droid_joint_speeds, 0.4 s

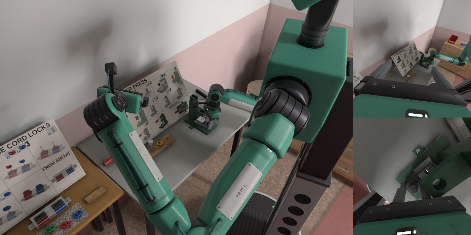R joints -11 3 -11 114 4 -98 153, 389 -174 35, 8 8 -99, 63 -77 -1, 34. L joints 27 62 6 112 122 -79 137, 500 330 570, 26 -88 -39, -97 -24 -10, 110. Torso joints 815. Base. Camera 96 883 1081, 30 -67 -68, -91 -42 1

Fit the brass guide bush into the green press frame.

[0.00, 0.00, 0.00, 0.02, 0.00, -0.01, 0.00, 0.69, 0.00, 0.00, 0.00, 0.00, 0.00, 0.00, 0.00, 0.00, 0.000, 0.000, 0.000, 0.000]
